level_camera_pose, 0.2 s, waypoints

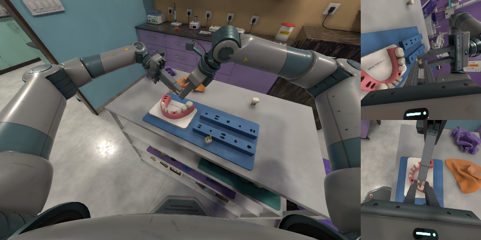R 17 351 439, -41 87 26, 54 0 84, 25. L -7 342 455, 72 41 -55, 29 -91 -30, 16. Base. Camera 511, 0 77 63, 100 0 0
R504588360459587526554500584025 L498585364572541445529409470016 B500500500

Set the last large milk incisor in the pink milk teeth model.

R510584359460588526553499585050 L494584366571546447541412477000
